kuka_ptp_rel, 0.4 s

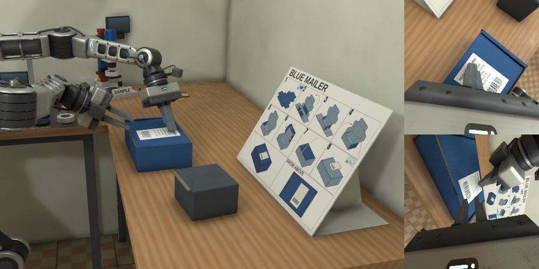R joints 86 12 -98 101 -156 77 1, 539 60 114, 85 18 -50, 49 10 87, 15. L joints 92 19 -98 49 -69 58 -28, 660 90 89, 30 -41 -86, -80 -59 0, 0. Torso joints 307. Base. Camera 628 -1142 527, 9 93 -35, 100 -9 2

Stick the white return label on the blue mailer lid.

R: PTP_REL {A1 3.19, A2 14.19, A3 1.68, A4 10.12, A5 3.13, A6 -2.93, A7 -4.00}
L: PTP_REL {A1 3.53, A2 4.29, A3 -3.44, A4 10.75, A5 -0.24, A6 -2.38, A7 6.51}
L: GRIP(0.2)
SET_torso({t1 1.9})
